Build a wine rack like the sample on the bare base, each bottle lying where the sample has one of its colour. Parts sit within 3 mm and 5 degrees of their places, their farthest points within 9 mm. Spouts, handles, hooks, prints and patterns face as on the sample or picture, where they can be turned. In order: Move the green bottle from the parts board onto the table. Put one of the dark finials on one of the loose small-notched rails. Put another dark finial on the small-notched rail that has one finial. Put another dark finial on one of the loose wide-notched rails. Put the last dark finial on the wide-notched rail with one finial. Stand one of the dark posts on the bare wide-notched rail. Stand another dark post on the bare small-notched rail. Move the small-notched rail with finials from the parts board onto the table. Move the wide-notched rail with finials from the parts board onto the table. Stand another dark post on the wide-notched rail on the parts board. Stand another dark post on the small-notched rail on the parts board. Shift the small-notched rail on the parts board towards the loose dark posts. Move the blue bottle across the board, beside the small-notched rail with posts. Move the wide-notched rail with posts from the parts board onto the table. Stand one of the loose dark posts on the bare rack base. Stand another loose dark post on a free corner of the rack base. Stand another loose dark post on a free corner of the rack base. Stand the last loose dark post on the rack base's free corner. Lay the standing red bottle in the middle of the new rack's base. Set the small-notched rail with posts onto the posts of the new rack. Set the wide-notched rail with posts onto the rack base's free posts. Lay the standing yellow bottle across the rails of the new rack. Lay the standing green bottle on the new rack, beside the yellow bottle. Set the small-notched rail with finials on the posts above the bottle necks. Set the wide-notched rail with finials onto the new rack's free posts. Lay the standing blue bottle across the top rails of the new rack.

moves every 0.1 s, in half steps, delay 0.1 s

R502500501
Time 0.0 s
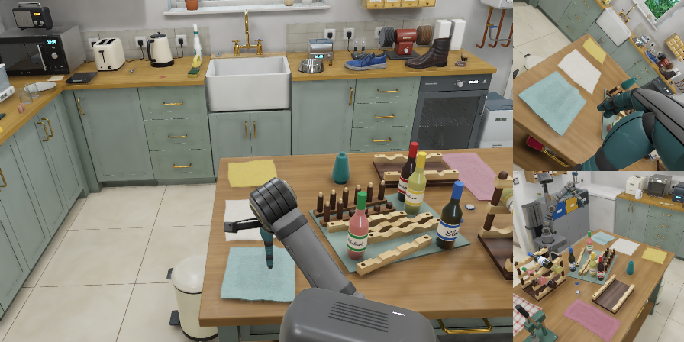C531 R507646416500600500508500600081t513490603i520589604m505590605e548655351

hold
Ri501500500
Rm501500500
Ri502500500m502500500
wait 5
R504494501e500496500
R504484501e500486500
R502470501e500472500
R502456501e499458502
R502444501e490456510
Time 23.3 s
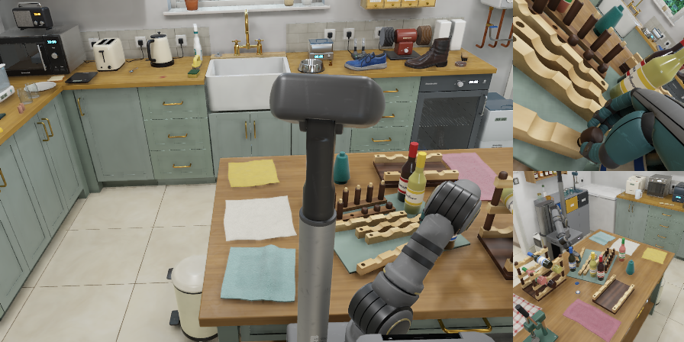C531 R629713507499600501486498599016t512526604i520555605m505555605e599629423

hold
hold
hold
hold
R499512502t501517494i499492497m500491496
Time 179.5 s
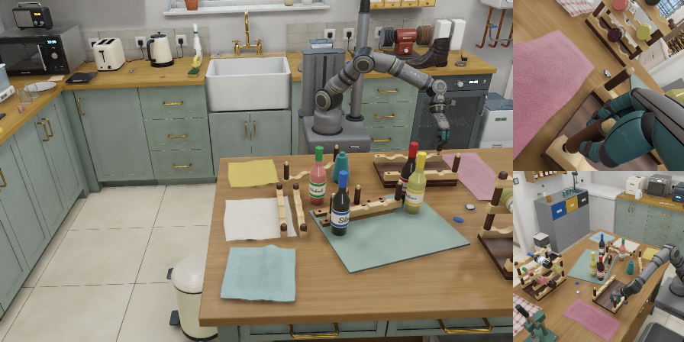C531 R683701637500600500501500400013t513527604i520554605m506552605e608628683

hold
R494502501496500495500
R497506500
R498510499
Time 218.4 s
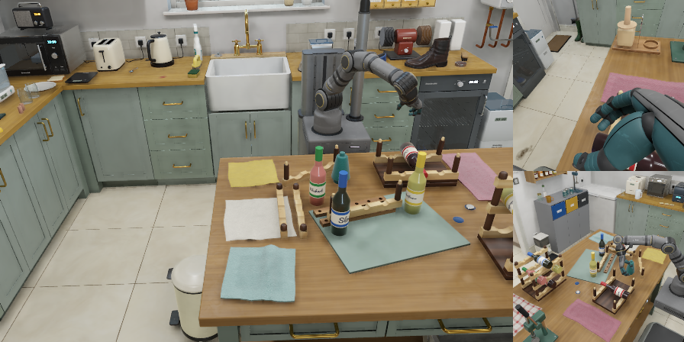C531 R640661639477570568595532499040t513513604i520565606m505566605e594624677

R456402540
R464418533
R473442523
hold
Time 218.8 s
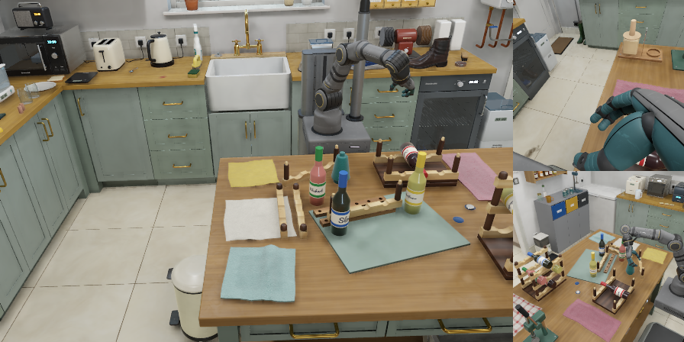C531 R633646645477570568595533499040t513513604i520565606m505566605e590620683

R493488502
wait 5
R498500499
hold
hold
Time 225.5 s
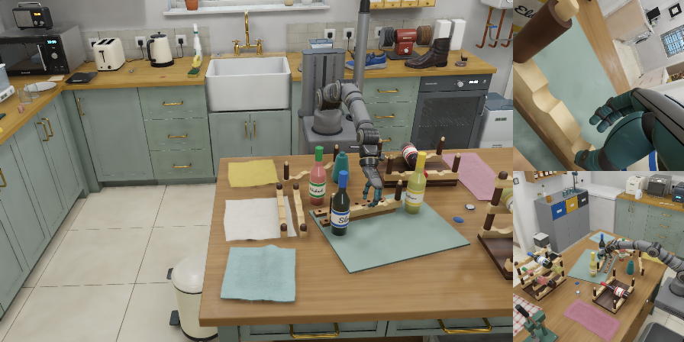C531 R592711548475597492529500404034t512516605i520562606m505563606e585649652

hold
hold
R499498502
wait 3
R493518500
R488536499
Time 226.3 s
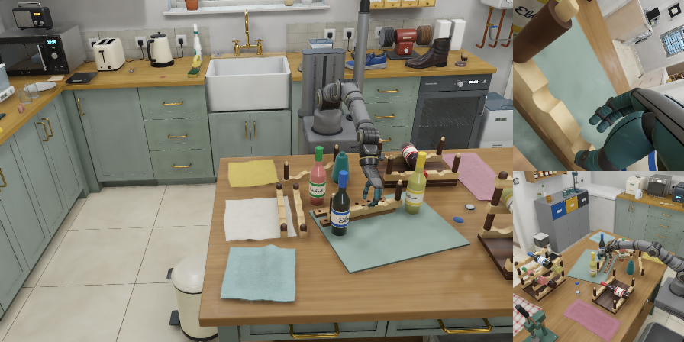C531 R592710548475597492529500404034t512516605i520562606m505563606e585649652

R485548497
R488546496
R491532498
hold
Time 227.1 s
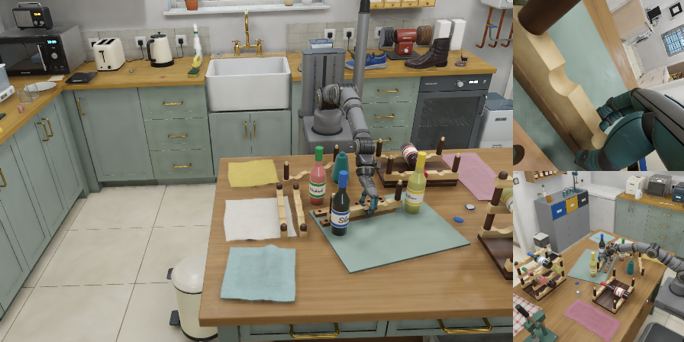C531 R589720547475597492529500404033t512517605i520562606m505562606e584652650

Rt500505500i500494500m500494500
Rt500505500i500494500m500494500
Rt500502500i500498500m500494500
Rt500503499i500497499m500498499
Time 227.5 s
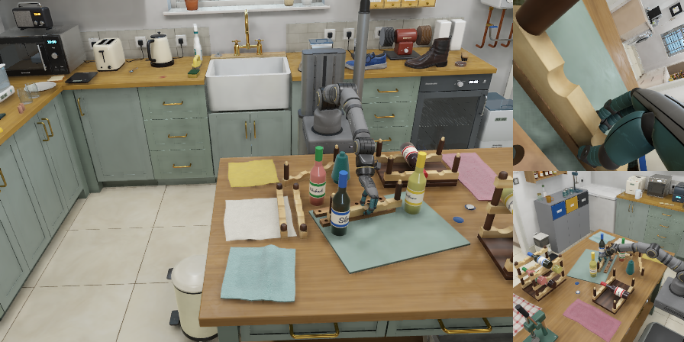C531 R589720547475597492529500404021t512522605i520555606m505555606e584652650

Rt501509497i499495498m500497498
Rt502515496i499493498m500495497
Rt502516495i499492497m500494497
R499494502t501515496
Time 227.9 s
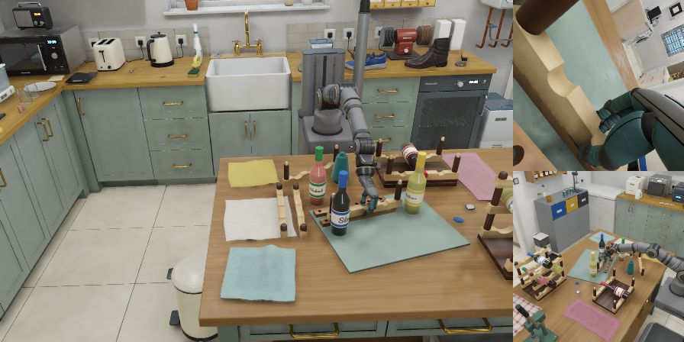C531 R589720547475597492529500404018t513523604i520554606m505554605e584652650

R499474504m500493498
R504452515500502500500
R515440543500504500500i499492498
R528442577500508500500
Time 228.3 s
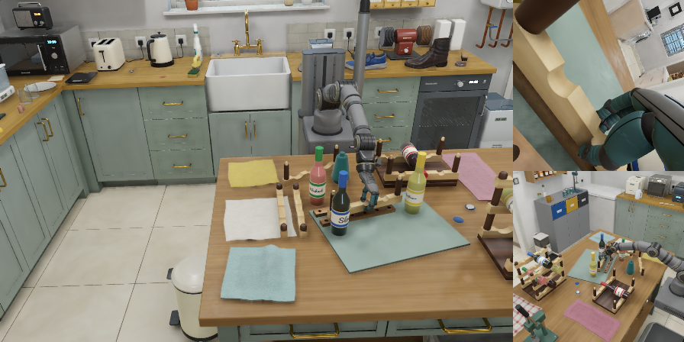C531 R590715549475597492529500404018t512523604i520554605m506554606e584650651

R541448600500510500500
R548450607500512500500
R560452601501512498500
R573452590503514500500
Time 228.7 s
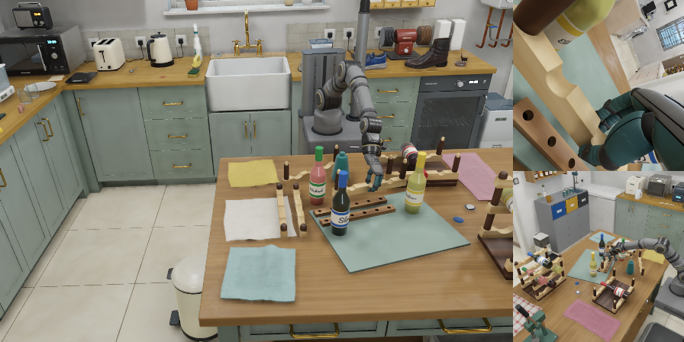C531 R597706565475597493523499403018t512523604i521554605m506554606e590633664

R589454575503514500500
R599456561502514501500
R607456554500512500500
R608458549500512500500
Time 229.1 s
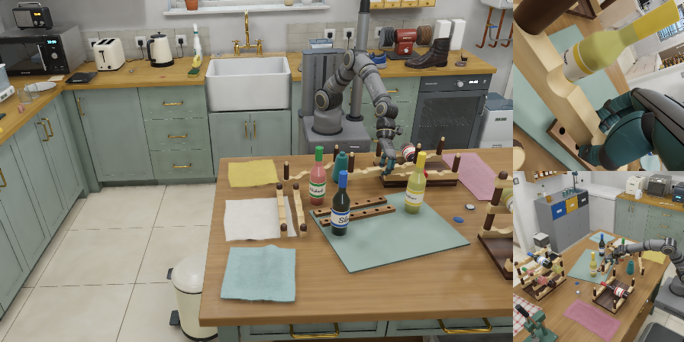C531 R614697579475597496514500401018t512523604i521554605m506554606e600626678

R609458548500512500500
R610456546500512500500
R610456546500512500500
R608458545500512500500t503515496m499493497
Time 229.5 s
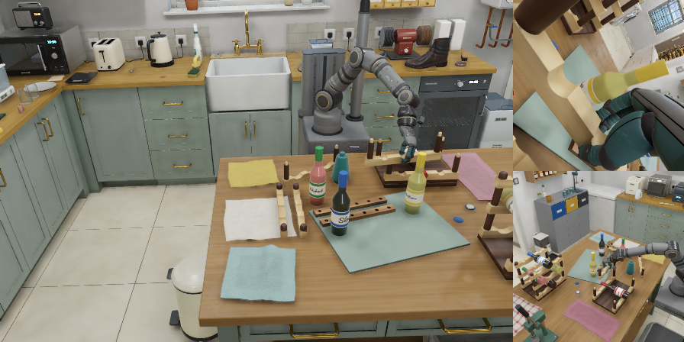C531 R634690588474597498507499400018t512523604i521554605m506554606e606626684

R606462545500510500500
R596470541500510500500
R568494530
R535520516
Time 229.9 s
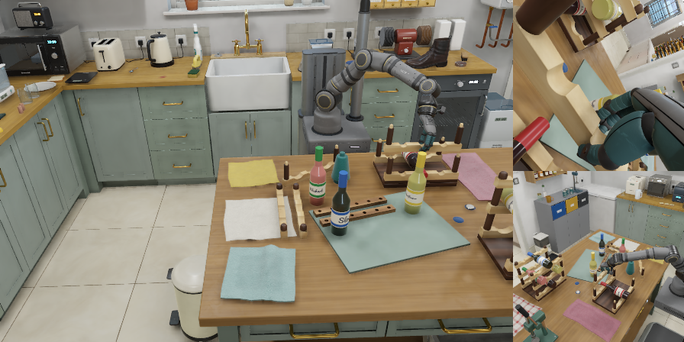C531 R651685596474597499501499400018t514523605i521554605m505554605e613630685

R511524505
R500514500501500498500
hold
hold
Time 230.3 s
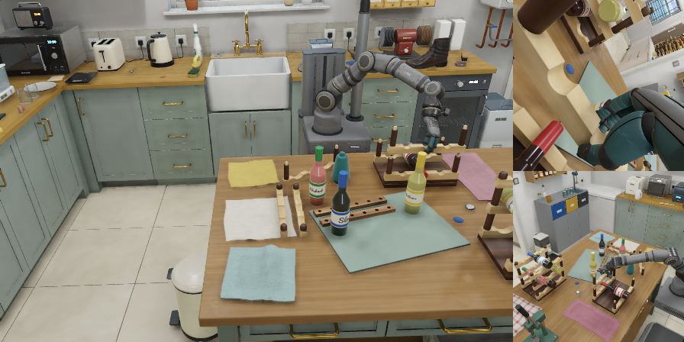C531 R652688596474597499501499400018t514523605i521554605m505554605e614631685

hold
Rt500515496
hold
hold
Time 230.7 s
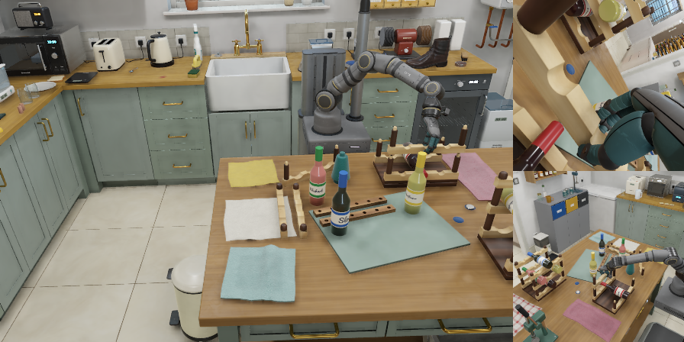C531 R653688596475597499501500400018t513523605i521554605m505554605e614631685

hold
R497504498
R496508495501500498500
R495508496
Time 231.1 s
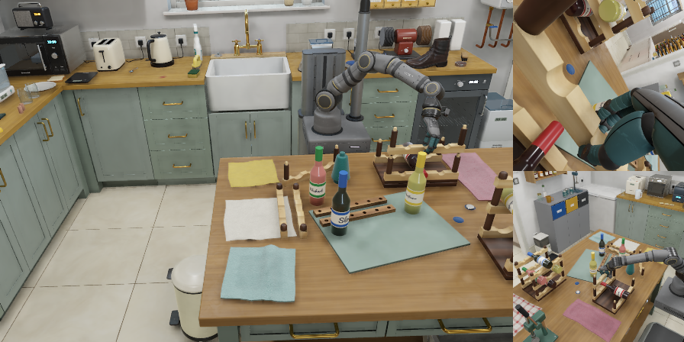C531 R652688596475597499501500400018t513523605i521554605m505554605e614631685

R497506498
R497506500
R498510499
R498508499
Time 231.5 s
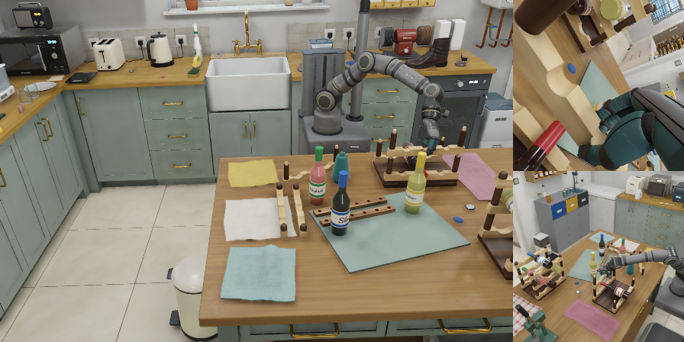C531 R652690596475597500501500400018t513523605i521554605m505554605e614631684

hold
hold
hold
hold
R498508499t502523491i498488496m500490495
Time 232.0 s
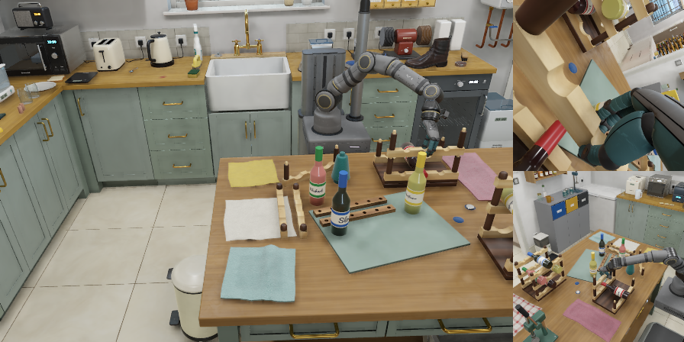C531 R652691596475597500501500400018t513523605i520554605m505554605e615631684

R498518499t504530487i497485494m500486493
R500526500i497484494
R499526502499500502500t504530487
R499532502e514510505
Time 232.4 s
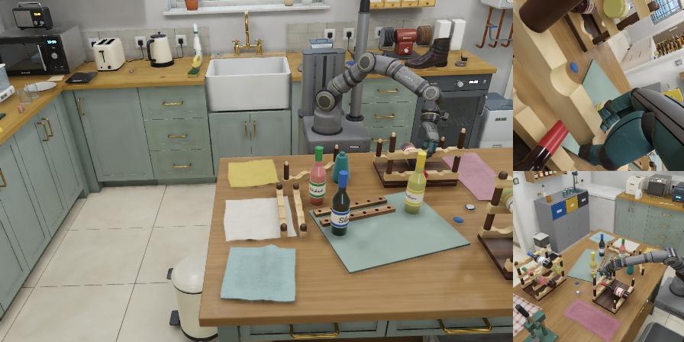C531 R652693596475597500501500400017t513524604i520553605m506553605e615632684

R498532499
hold
hold
R496500499t502512495i499490496m499494498
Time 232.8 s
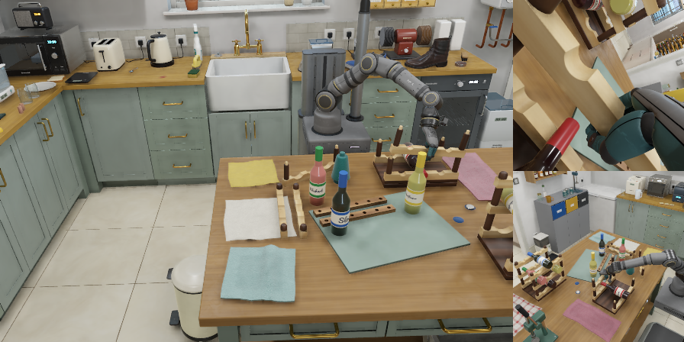C531 R653698596474597500501500400000t514540599i519545603m506544601e617633685

R497498500t501510496i498488496
Rm499494499
Rt501512495
R496500502t501511496
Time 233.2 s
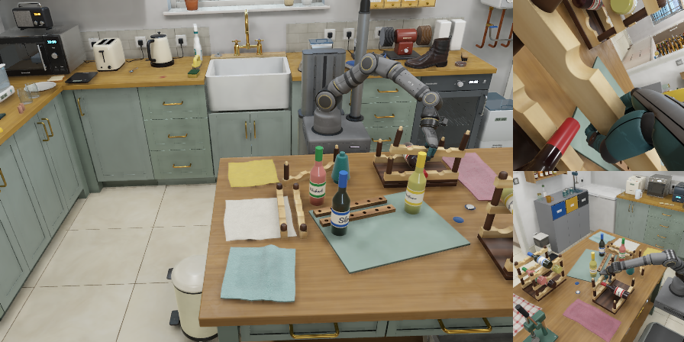C531 R652698596474597499501500400000t513539601i518545604m505541601e617633685

R494504505t501510496i499490496
R494506508t501509496m500497499
R494506508
R496504505t500509497i499491497
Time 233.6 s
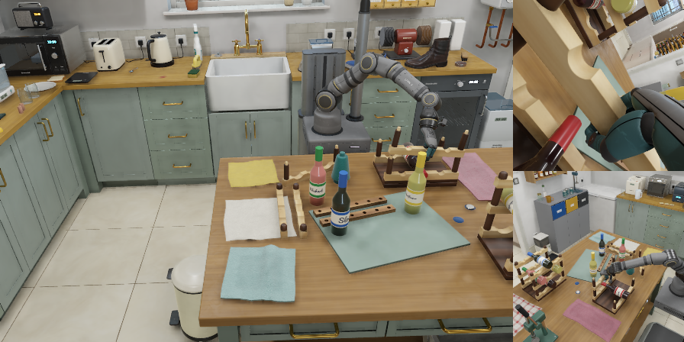C531 R652699597474597499501500400000t513538601i518544604m505541602e617633685

Rt500508497
hold
hold
R498502499
R497502498
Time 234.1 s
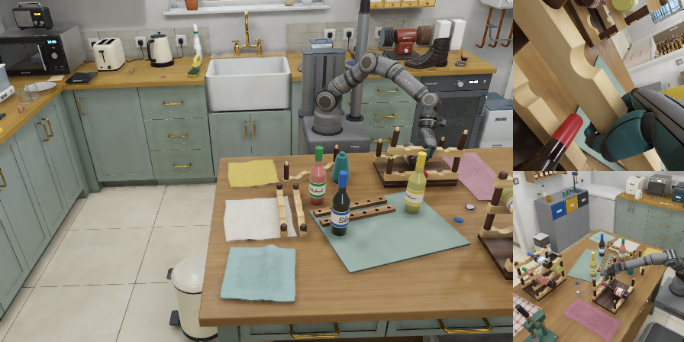C531 R652699597474597499501500400000t513537602i518544604m505541602e617633686

R497502498t499509497
hold
R498502499
R498504499m500497499
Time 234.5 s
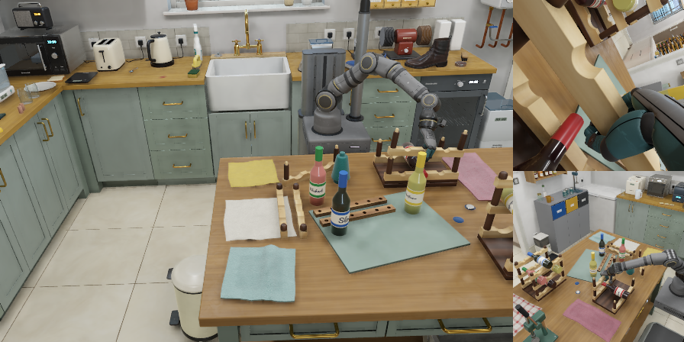C531 R652700597474597499501500400000t513537602i518544604m505541602e617633685

R498508499
R497508500
Ri499491497
hold
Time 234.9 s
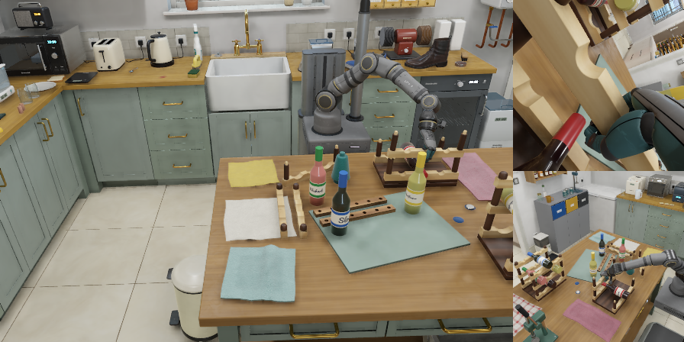C531 R652701597474597499501500400000t513537602i518543604m505541603e617633685

Rm500496498
Rt499510496
hold
Rt499508497i499493497m499497499
Rt500503499i500498499m500499500
Rt500499500i500501500m500501500
Rt500499500i500501500m500502500
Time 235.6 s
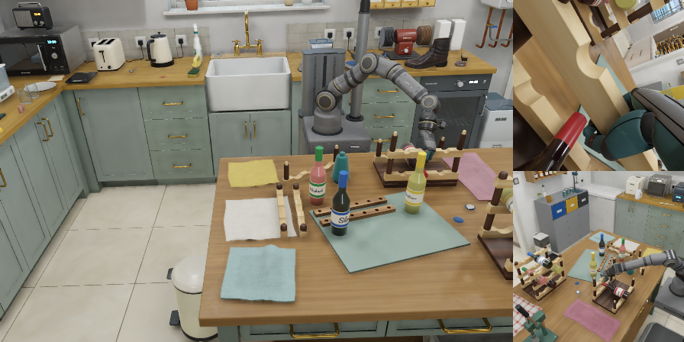C531 R651701597474597499501500400000t513536603i520544605m505541603e617633685

Rt499498500i500502500m500502500
Rt499498500i500502500m500503500
Rt499493500i499507500m501507500
Rt499484501i500514500m501514502
Rt500481501i500517500m500518502
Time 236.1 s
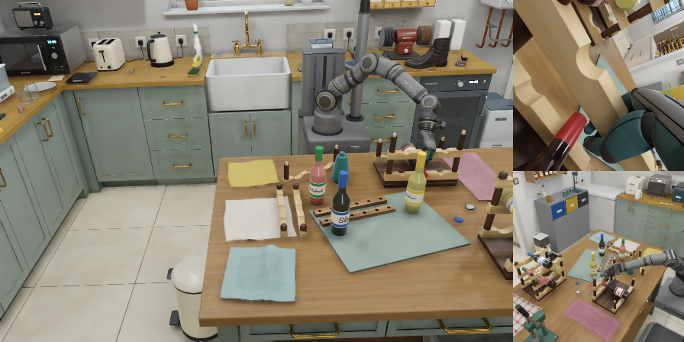C531 R652701597474597499501500400001t513533603i520548605m505545603e617633685

R498500499t500485501i500514500m500516501
hold
Ri500503500
hold
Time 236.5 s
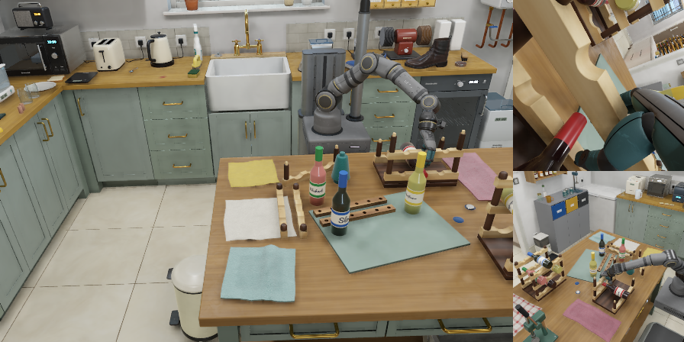C531 R652701597474597499501500400037t513515604i520565605m506564605e617633685

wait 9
R498498499
R498490499
R497482498
R497482498
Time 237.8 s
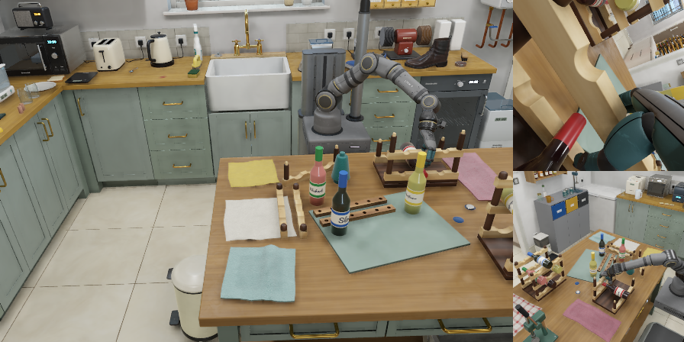C531 R652701597474597499501500400040t512513604i520566605m506565605e617633685

hold
hold
hold
hold
R498476499
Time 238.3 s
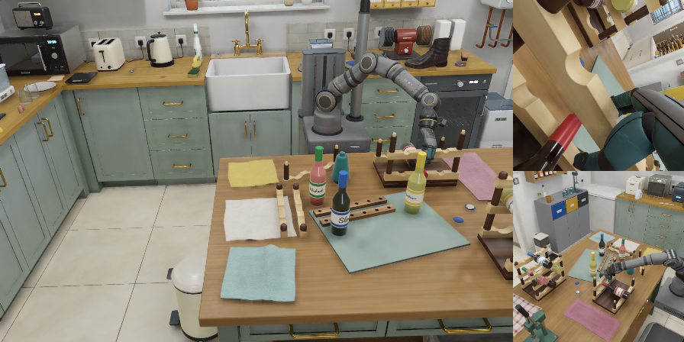C531 R652699597474597499501500400040t512513604i520566605m506565605e617633685

R498452499
R498432499
R496424499t500504500i500497500m500498500
R486414499500500497500t500506500i500495500m500496500
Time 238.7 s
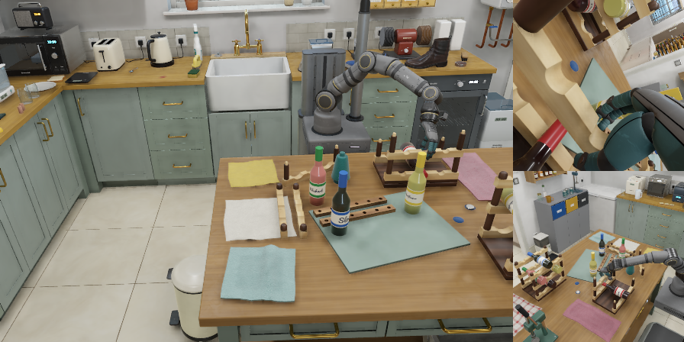C531 R652691596475597499501500400039t512513604i520565605m506565605e615631686

R474410498499500494500
R447410498499496487500t500504500i500496500m500496500
R421414496501494481500i500497500m500496500
R402418495501492478500t500504499m500499500
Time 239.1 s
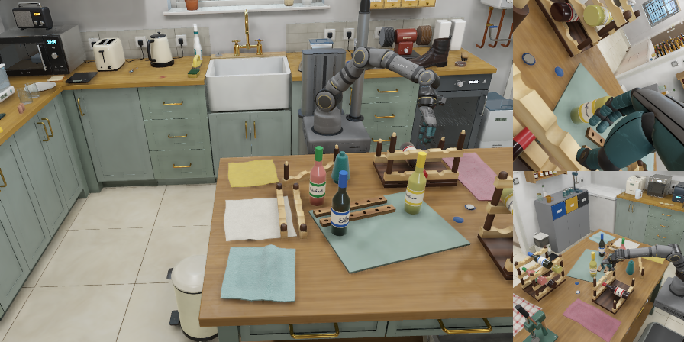C531 R644674596481598499503499400028t513520604i520559605m506560605e606624688

R396420496502492477500t500501500m500499500
R399420495502492477500t500503500i500498500m500499500
R404428496502494477500t501510498i500495499m499495499
R425460497500494483500t500501500i500499500m499500500
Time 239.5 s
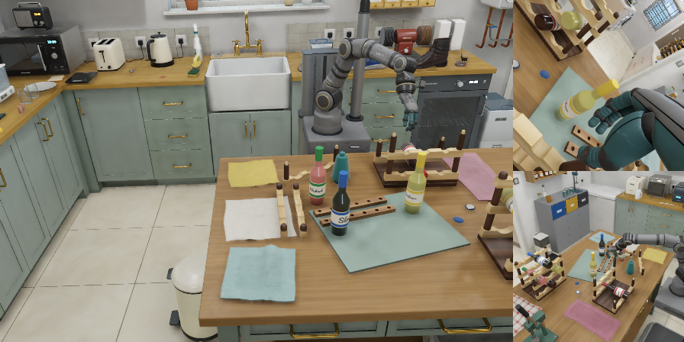C531 R629662595493600499507500400023t513522604i520558605m506559605e595618691

R450498498500496490500t500496501i500501501m500500501
R477514498499498494500i500503501
hold
Rt500499500
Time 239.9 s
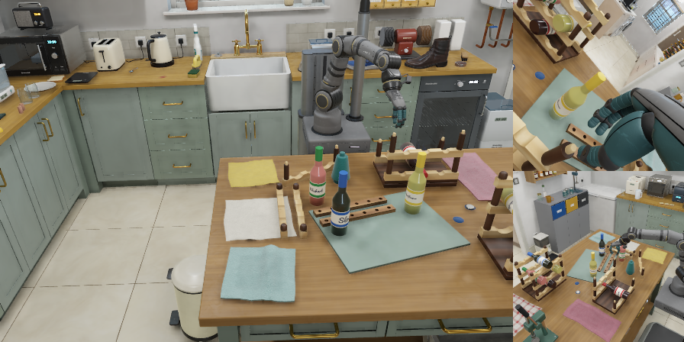C531 R621660595500600499509499400024t513521605i520558606m505558605e588616694

hold
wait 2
R497520500
R496538502502500501500
R495552504
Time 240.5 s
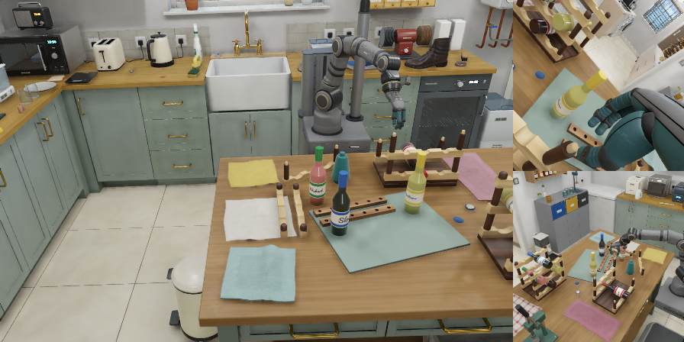C531 R621662595500600499509499400025t513521605i520558606m505558605e588616694

R495552504
R496536502
hold
hold
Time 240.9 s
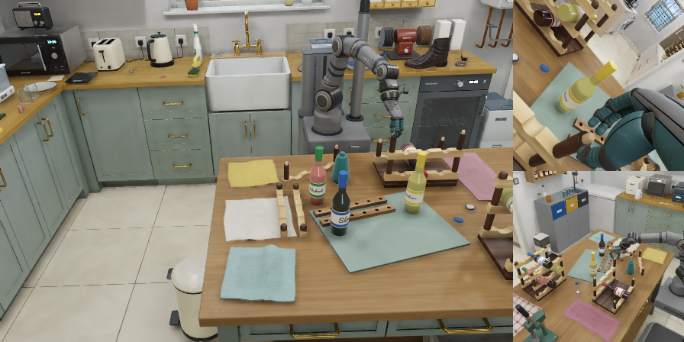C531 R621670595500600500509500400025t513521605i520558606m505558605e588616694

Rt500503500i500496500m500497500
Rt500505500i500494500m500495500
Rt500505500i500494500m500495500
Rt500505500i500493500m500495500
